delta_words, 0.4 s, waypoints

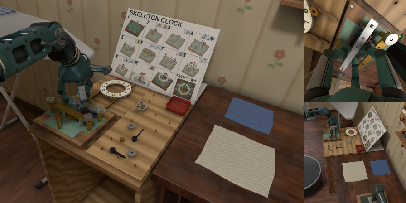R -190 438 576, 0 100 0, -47 0 -89, 23, tips 0 -19 153, 17 10 153, -17 10 154. Base. Camera 1263, 5 58 81, 100 -9 0

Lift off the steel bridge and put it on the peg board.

R up 15 close 15t500515493i492495496m509495496 B500500500
